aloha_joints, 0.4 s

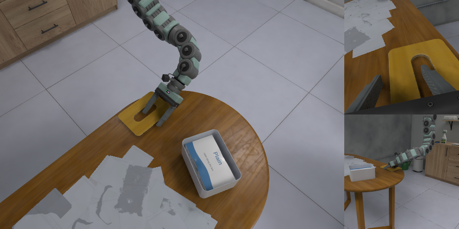R joints 0 1 -6 22 -68 -30 89, 470 -235 20, -1 -83 -56, -100 1 0, 80. Torso joints 347. Camera 925 -554 896, -39 37 -84, 69 72 0
[0.005, 0.016, -0.104, 0.386, -1.184, -0.529, 1.558, 0.72, 0.347]

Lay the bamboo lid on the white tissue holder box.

[0.011, 0.016, -0.104, 0.386, -1.176, -0.528, 1.548, 0.38, 0.347]
